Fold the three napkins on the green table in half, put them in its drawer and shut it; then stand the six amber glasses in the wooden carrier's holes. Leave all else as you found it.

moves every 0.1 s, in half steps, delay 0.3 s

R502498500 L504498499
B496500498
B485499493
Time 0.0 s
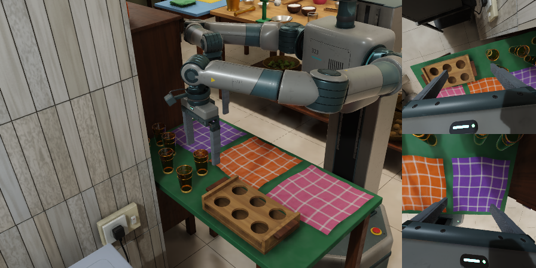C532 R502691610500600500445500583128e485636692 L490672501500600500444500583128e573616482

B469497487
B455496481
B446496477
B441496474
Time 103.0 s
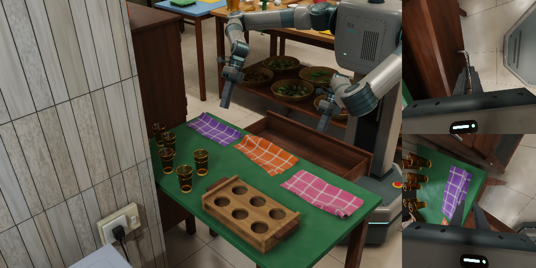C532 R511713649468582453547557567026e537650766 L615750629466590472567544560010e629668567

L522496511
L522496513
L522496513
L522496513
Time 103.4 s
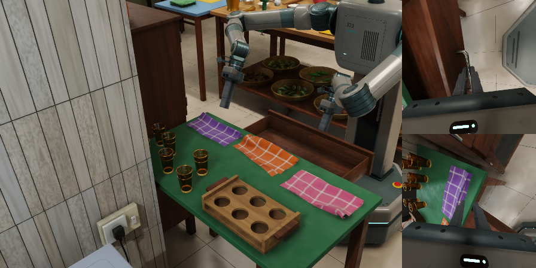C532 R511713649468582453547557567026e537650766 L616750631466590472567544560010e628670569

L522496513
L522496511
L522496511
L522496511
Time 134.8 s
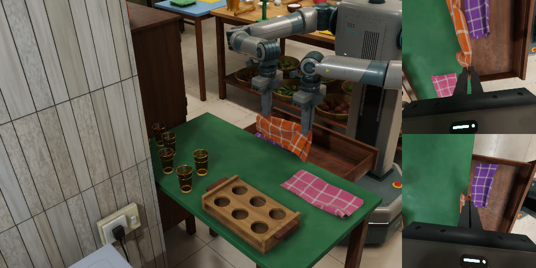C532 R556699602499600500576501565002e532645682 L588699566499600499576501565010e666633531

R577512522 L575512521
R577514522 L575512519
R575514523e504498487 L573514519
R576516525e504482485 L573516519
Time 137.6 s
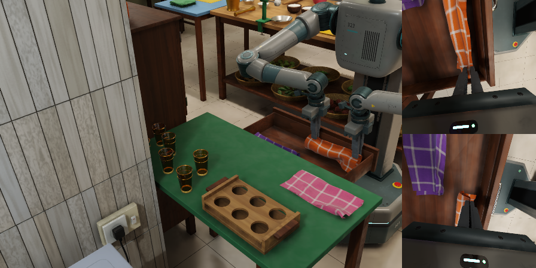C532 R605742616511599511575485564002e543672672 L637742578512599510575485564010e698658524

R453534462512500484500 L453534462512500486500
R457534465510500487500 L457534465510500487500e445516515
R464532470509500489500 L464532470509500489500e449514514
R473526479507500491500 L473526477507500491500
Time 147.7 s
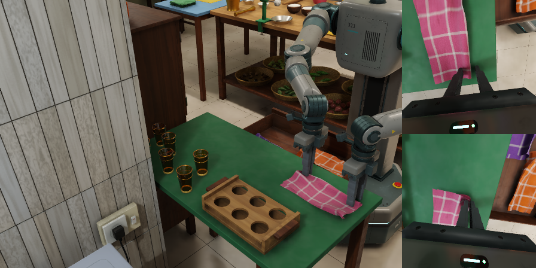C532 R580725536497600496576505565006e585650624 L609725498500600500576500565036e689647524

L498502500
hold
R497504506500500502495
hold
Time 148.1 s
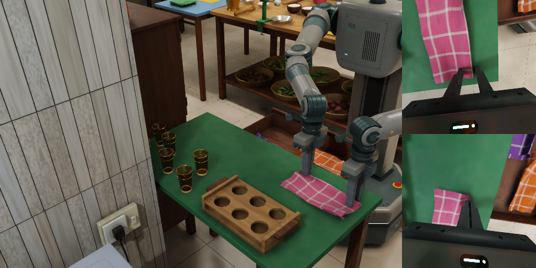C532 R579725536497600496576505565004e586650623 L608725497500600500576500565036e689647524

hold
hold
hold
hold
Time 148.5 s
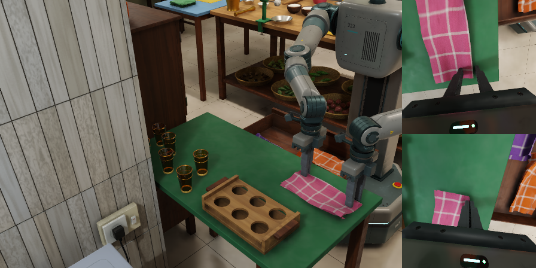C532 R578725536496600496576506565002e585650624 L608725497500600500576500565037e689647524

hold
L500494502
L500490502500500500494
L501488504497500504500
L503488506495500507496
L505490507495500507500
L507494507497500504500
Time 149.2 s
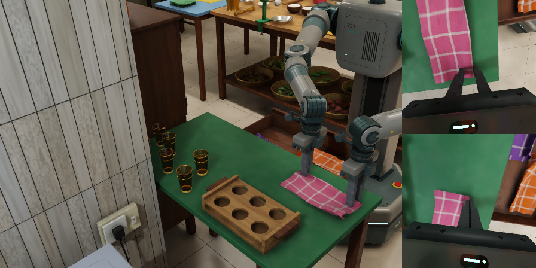C532 R578725536496600496576505565002e585650624 L608725497500600500576501565031e689646524

L505500507
L503506506
L502506504
hold
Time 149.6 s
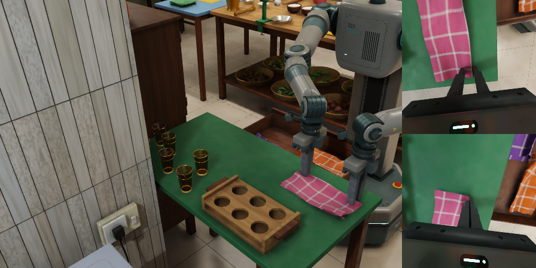C532 R578725536496600496576505565002e585650624 L609724498497600497576504565026e693646523

hold
hold
hold
L500500502
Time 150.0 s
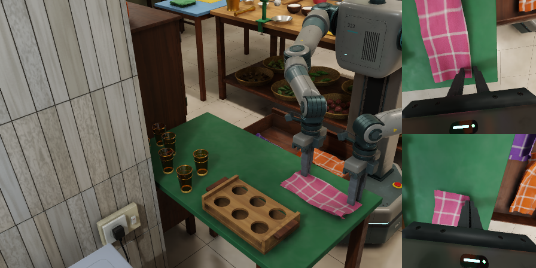C532 R578725536496600496576505565002e585650624 L609725498496600497576504565027e693647523

L500502502500500500496
L498504502
L498506500500500500494
L496506501
L496506501500500500495
L496506499
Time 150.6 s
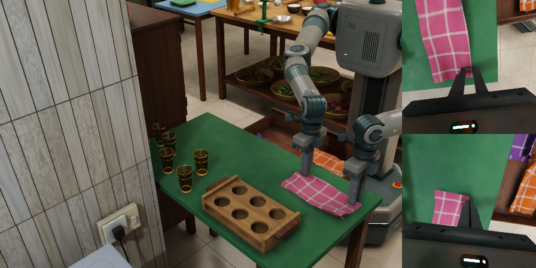C532 R578725536496600496576505565002e585650624 L609725498496600497576505565019e693647523

L496506499500500500495
L496504499
L494504499500500500495
L494504497
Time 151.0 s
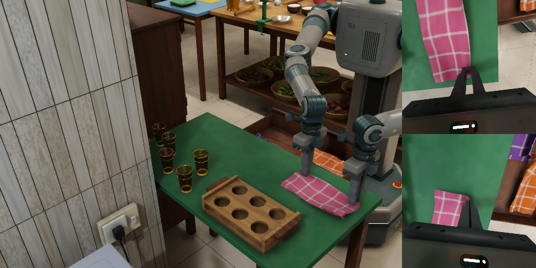C532 R579725536496600496576506565002e585650624 L609725497497600497576504565012e692647523

hold
L496502497
hold
hold
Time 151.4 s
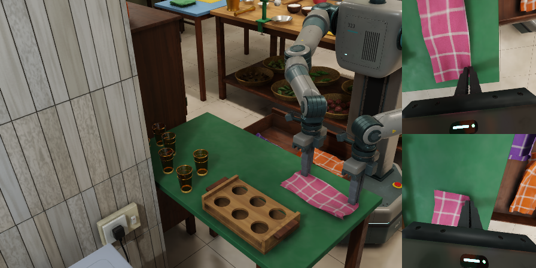C532 R579725536496600496576505565002e585650624 L608725497497600498576504565005e691647524

hold
L498504500
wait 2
R501490504 L500492500
R501478504 L500482500498500502500
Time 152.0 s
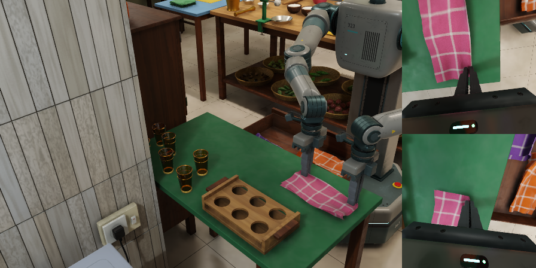C532 R578725536496600496576505565002e585650624 L608725497497600498576504565005e691647524

R501462506 L502464502498500502495
R503448508 L505446505
R505438511 L507434509
R506430513 L509428511498500500500
R508430517502500500500 L512428517
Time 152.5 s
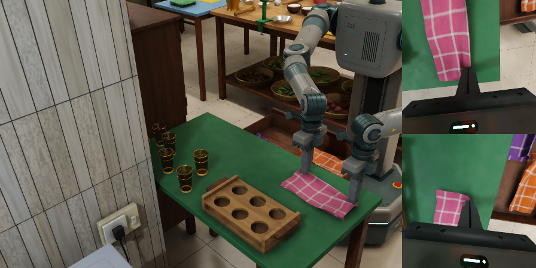C532 R578721536496600496576505565002e584648624 L608722497496600497576505565001e692645523

R508430519 L515428520
R511430525 L518430528
R510434529 L520434534
R510436535 L521438540
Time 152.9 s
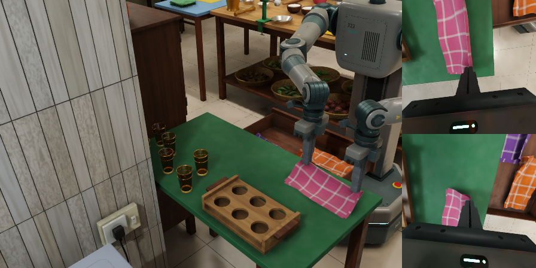C532 R580709538496600497576505565002e580642626 L610709499496600496576506565001e695641522

R511442539 L522442546
R510450547 L519450554
R507460558 L516460560e512478498
R504472566502500498500 L509472567502500498500e504480501
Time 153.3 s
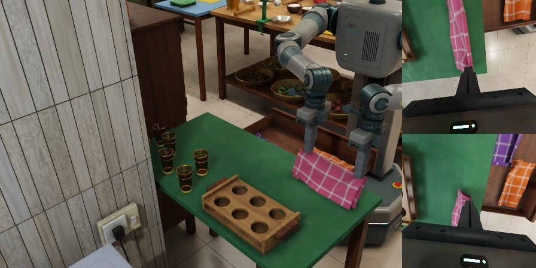C532 R581701542496600496576505565002e574637629 L612701504495600496576506565001e699637522

R497480571 L501480572
R493488575503500496500 L495488575501500496500
R489488576 L491490576503500496500
R487490576503502496500 L487490576
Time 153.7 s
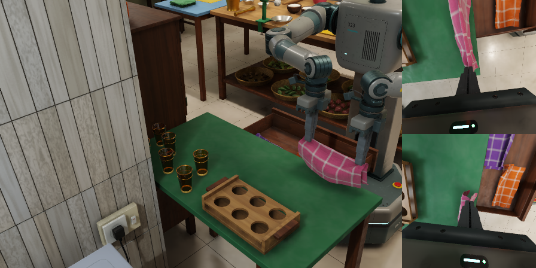C532 R582696551496600497576505565002e565635636 L614696513496600496576506565001e702633522

R486492576 L486492576
R482494577504500498500 L483494575502500498500
R479494575504500498500 L479494573
R475496574504500498500 L475496572503500496500
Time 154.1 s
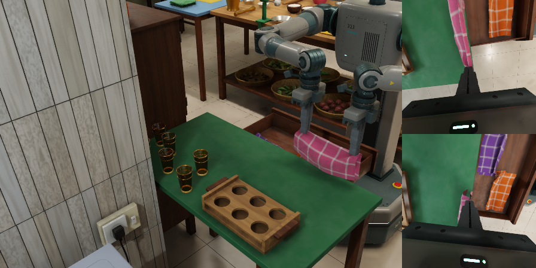C532 R580694562498600498576503565002e556635645 L612695525497600498576504565001e699633522

R473500570503500496500 L472500568
R470514564 L470514562
R469528556 L471528554e457508508
R472544548502500500500 L472544546
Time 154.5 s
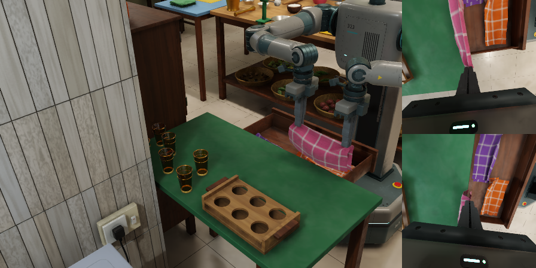C532 R577694573499600499576501565002e548636653 L609694536499600499576502565001e693633523

R477554539 L477552537
R482556531 L482556531
R483550524 L485552524
R488540518 L488540518
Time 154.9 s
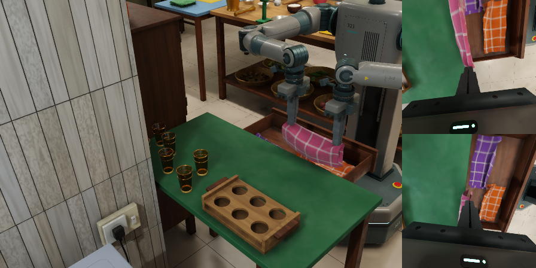C532 R572701582500600500576500565002e543639661 L604701544500600499576501565001e687635524

R492528513 L492530513
R495518511
hold
hold
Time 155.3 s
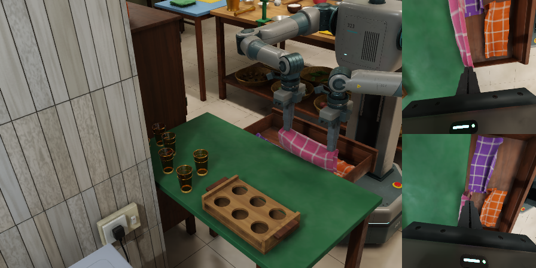C532 R570707584500600500576500565002e541643664 L602708546500600499576501565001e684639525

hold
hold
hold
hold
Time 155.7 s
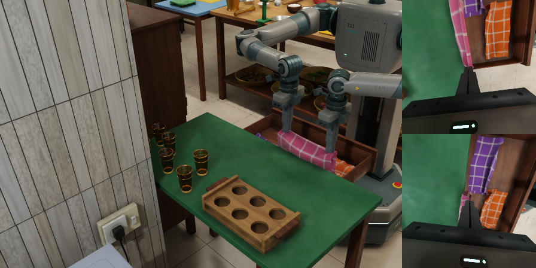C532 R570708584500600500576500565002e541644664 L601709547499600499576501565001e684639525

hold
hold
hold
R498504500 L500504502
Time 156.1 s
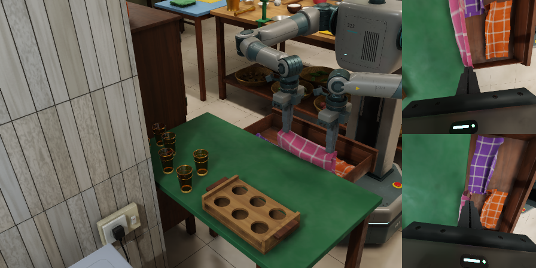C532 R570708584500600500576500565002e541644664 L601709547499600500576501565001e684639525

R498512500 L498512500
R496524499 L496522499
R494532497 L494530499
R493540495 L494538499500502498500
R494544497 L494542499
R496548499498500502500 L496546499500502500500
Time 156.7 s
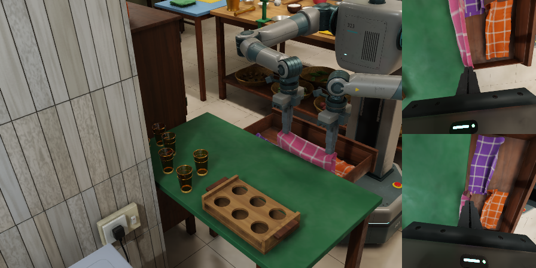C532 R569711584500600500576500565002e541646664 L601712546500600500576501565001e684641525

R496548499 L496548499498500502500
R496548499497500504500 L496548499497500504500
R498548500495500505500 L498548498495500507500
R503546506495500507500 L505546505495500507500
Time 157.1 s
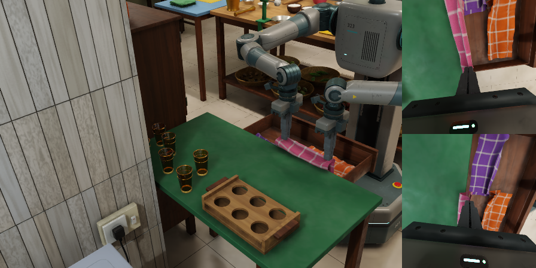C532 R568718583500600500576500565002e542650664 L600718546500600500576500565001e683645525

R509542511493500507500 L511542511493500507500
R518536518491500509500 L518536518491500509500e518518498
R525538523491500509500 L527540523491500509500e524520497
R527532525491500511500 L534546530493500509500e530524496
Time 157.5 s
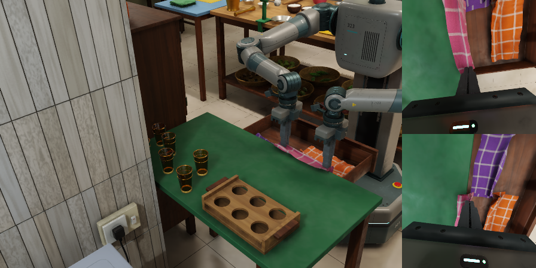C532 R568725583497600498576504565002e542654665 L600725546497600497576504565001e684649525

R529526525491500511500 L540552533495500507500e526528499
R530526526491500509500 L534542526495500507500
R530524528493500509500 L530524526493500507500
R530526528493500509500 L530524528493500509500
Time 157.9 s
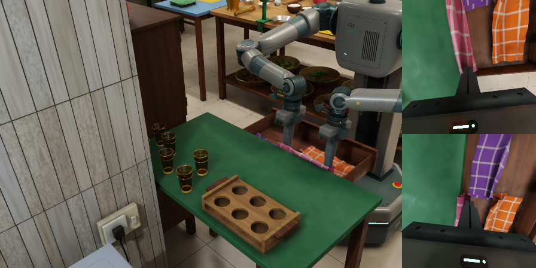C532 R572732586490599492575512565002e541657667 L604732549490599492576513564001e689652525

R530528526493500509500 L530528526493500509500
R527530525493500507500 L529530525493500509500
R528530527493500507500 L527530525493500507500
R527530525493500507500 L528530527493500507500
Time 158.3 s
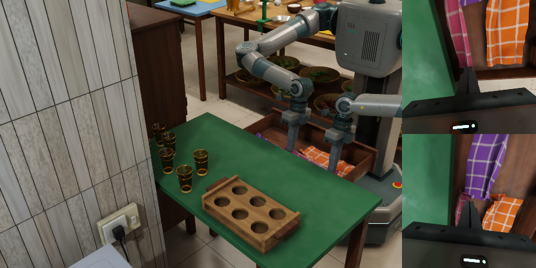C532 R577736590486598488575519564002e541660669 L609736553486598488575519564001e693655524

R527530525493500509500 L527530525493500507500
R527532525493500509500 L527530525493500509500
R527532525493500509500 L527532525493500509500
R525534525493500509500 L525532525493500509500
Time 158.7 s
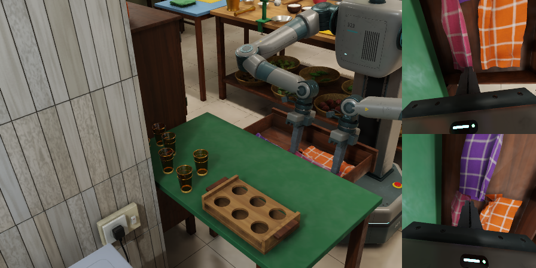C532 R581741594482597484574524563002e541664670 L613741557482597484574524563001e696659524

R525534525493500507500 L525532525493500507500
R523530523493500507500 L523530521493500507500
R521526520 L521526520
R516520516497500504500 L516520514497500504500
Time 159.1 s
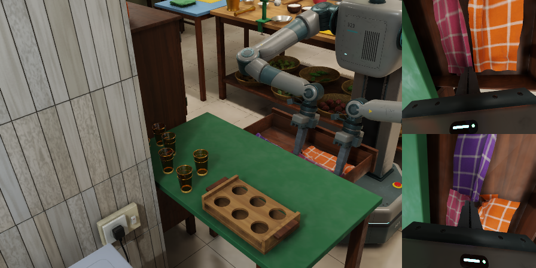C532 R585746597478596481573529562002e542669671 L617746560477596481573529562001e700663525

R511516511497500504500 L513516510496500502500
hold
hold
R501500504
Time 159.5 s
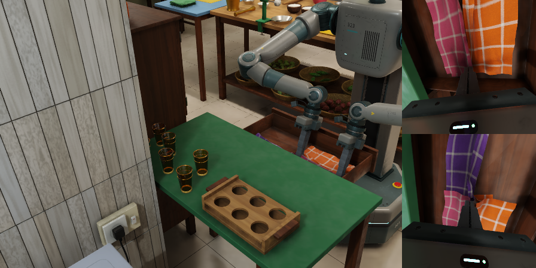C532 R588750600475594479572533561002e544673671 L620750563475594479572533561001e701667526

hold
hold
hold
hold
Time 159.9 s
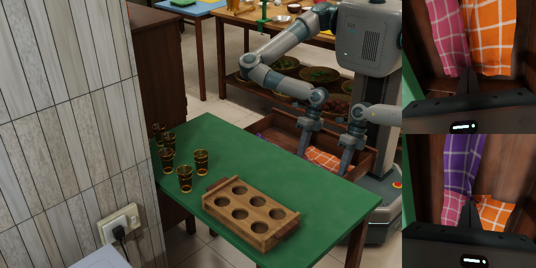C532 R588751600474594478571534561002e544674671 L620751563474594478572534561001e702668526

R498500502
L500500500
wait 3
R498498498500500500510 L500498500500500500511
R496496497500500500520 L496496497500500500521
R493494495 L493494495
R493492495 L491490495
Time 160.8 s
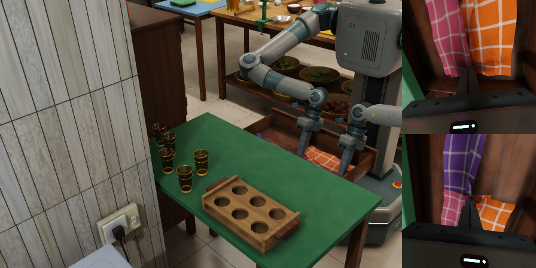C532 R588751600474594478571534561011e544674671 L620751563474594478572534561007e702668526

R496486497 L494486499
R498480500 L498480500
R500470502 L501470504
R502460504 L502458504e497474492
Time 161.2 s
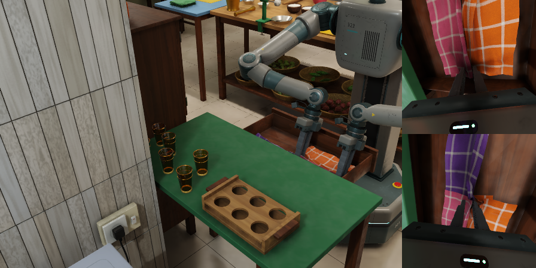C532 R587750599474594478571534561022e544673671 L619750562474594478572534561022e701667526

R505446505 L505446505
R505436507 L505436507
R507422509 L507422509
R509412511 L509412511
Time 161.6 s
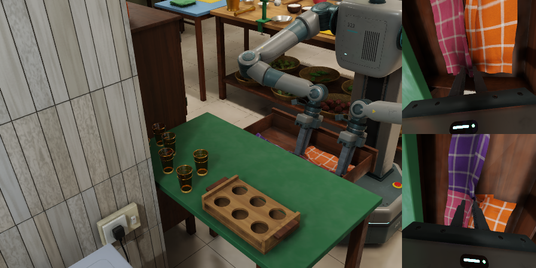C532 R587744599474594478571534561022e543670671 L620744562474594478572534561022e701664525

R511412511 L512410513
R511418511 L514418512
R511434511 L511434511
R509448509 L509448509
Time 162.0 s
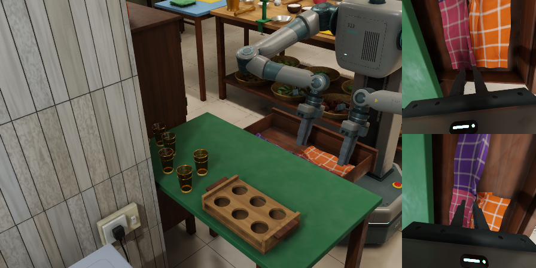C532 R588732600474594478571534561022e541663669 L621733563474594478572534561022e702657523

R507468507 L507468507
hold
hold
hold
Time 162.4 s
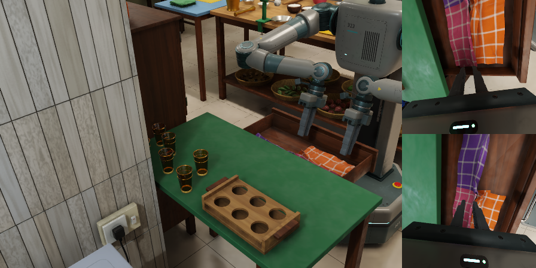C532 R590723602474594478571534561022e540658668 L622724564474594478572534561022e702652523

hold
hold
hold
L499498504
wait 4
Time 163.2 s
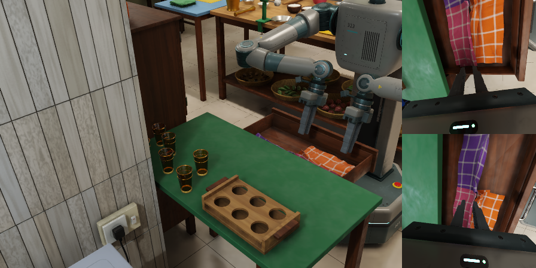C532 R590723602474594478571534561022e541658668 L622723565474594478572534561022e702652523

R499504510504500498497
R498514518505500495495
R498526529511500491500
R499538536515500488495
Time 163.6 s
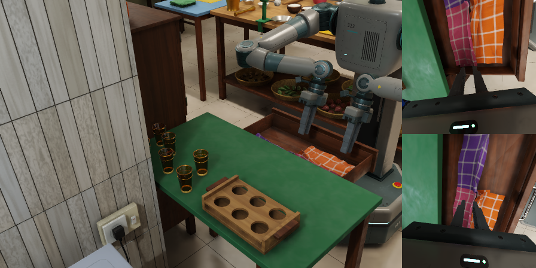C532 R590723602474594479572533561017e541658668 L622723565474594478572534561022e702652523

R497546543518502484500
R498552545518502484497
R499558542520502481500
R501560538520500481500
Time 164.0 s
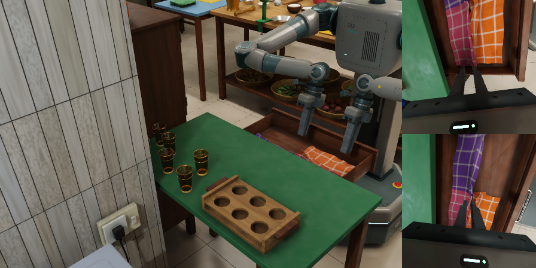C532 R590728607480597485573525563012e539660672 L622723565474594478572534561022e702652523

R502562532522500481500
R504562528520500481500
R505564522516502486500
R504564516511502491503
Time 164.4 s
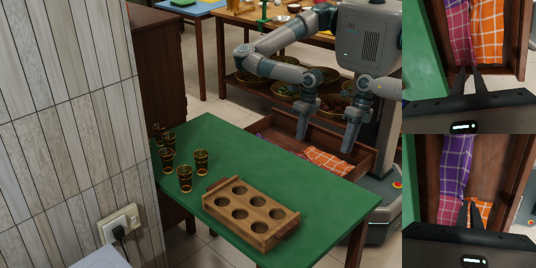C532 R590738613490599496575511565008e538666676 L622723565474594478572534561022e702652523

R503560510505500495503
R503554506502500498496
R502542504
R502530504
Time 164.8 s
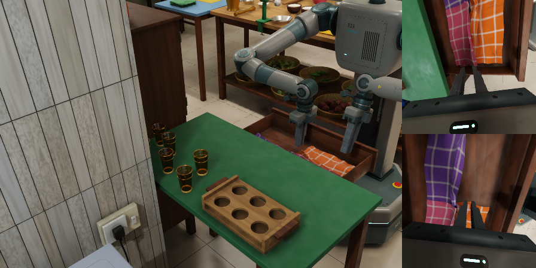C532 R590748615496600504576500565011e540672678 L622723565474594478572534561022e702652523

R500518502
hold
R500502502
hold
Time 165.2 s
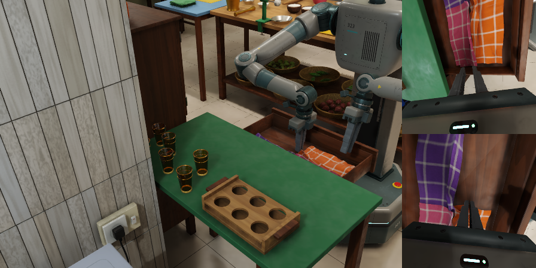C532 R591754615497600504576500565004e541675679 L622723565474594478572534561022e702652523

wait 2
R500500502
R500502502
R502504504
R505506505
R507506509
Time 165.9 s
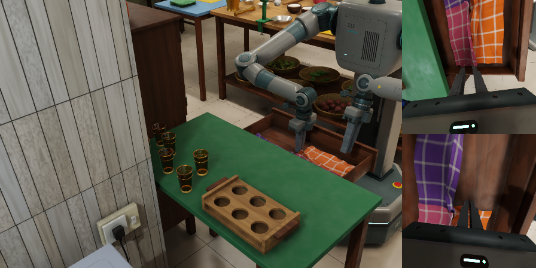C532 R591755615497600504576500565004e541676679 L622723565474594478572534561022e702652523

R512506513500500500497
R514506516
R516504518502500500506
R519504520
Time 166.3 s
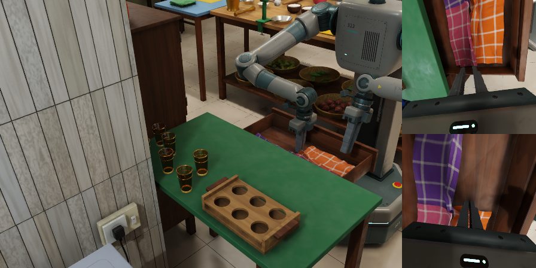C532 R591755616496600503576500565000e541676679 L622723565474594478572534561022e702652523

R519504522
R521504522
R521504524
R521504522
